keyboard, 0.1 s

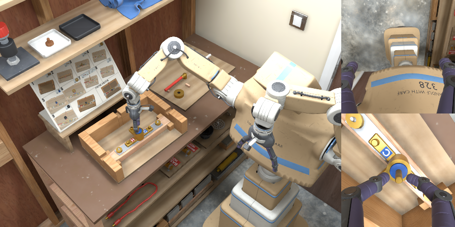R -213 1313 1126, 0 100 0, -4 0 -100, 26, tips 0 -22 146, 0 21 147. L 255 1051 748, 0 100 0, -72 0 70, 126, tips 0 75 146, 0 -74 147. Base. Camera 1446, -3 74 68, 100 4 0

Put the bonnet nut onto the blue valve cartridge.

R> r12 s1 z43
